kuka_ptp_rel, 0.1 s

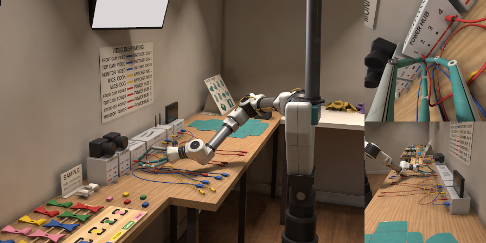R joints 82 46 -123 94 -28 -46 -52, 785 -181 38, 95 13 -29, -28 -5 -96, 7, tips 0 -14 200, 7 3 199, -8 2 199. Torso joints 341. Base. Camera -145 1704 717, 35 -91 -22, -93 -36 0

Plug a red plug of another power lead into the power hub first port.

PTP_REL {A1 0.06, A2 -0.09, A3 0.05, A4 -0.11, A5 0.14, A6 0.10, A7 -0.07}
GRIP(0.0)
SET_thumb({thumb_x 0.0, thumb_y 2.4, thumb_z -0.2})
SET_index({index_x 0.8, index_y 1.1, index_z 0.2})
SET_middle({middle_x 1.5, middle_y -0.1, middle_z -0.1})
